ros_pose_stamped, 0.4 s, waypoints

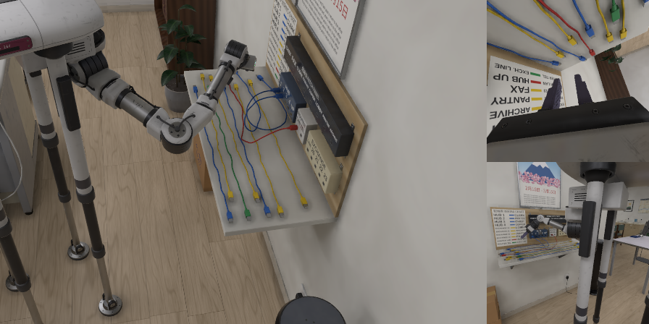R 799 -70 939, 53 47 -70, -66 75 0, 27. Base. Camera -211 -1331 1988, 47 55 -69, 81 -58 8
pose: {position: {x: 0.7995, y: -0.0704, z: 0.9389}, orientation: {x: -0.327, y: 0.863, z: 0.138, w: 0.358}}
gripper: {position: 0.0268}
base: {forward: 0.0000, left: 0.0000, turn_left: 0.000}

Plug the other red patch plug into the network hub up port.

pose: {position: {x: 0.8205, y: 0.0433, z: 0.9024}, orientation: {x: -0.498, y: 0.776, z: 0.210, w: 0.324}}
